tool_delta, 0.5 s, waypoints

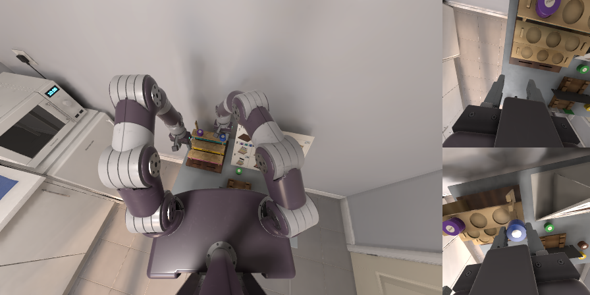R 11 732 497, 0 100 1, 97 0 -23, 40. L -201 703 411, 0 100 0, 97 0 -22, 49. Base. Head 0 60. Camera 930, 0 87 50, 100 0 0

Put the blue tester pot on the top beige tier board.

R518468513500500500494 L500501500501500501500 B500500500
